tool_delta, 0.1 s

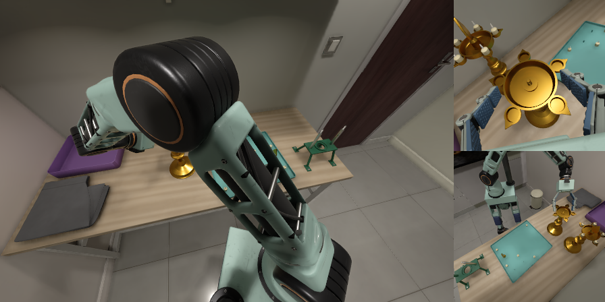R -249 452 447, 27 65 71, 94 0 -35, 115. Base. Camera 1504, 0 78 62, 100 0 0

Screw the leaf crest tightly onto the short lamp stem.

R505500495
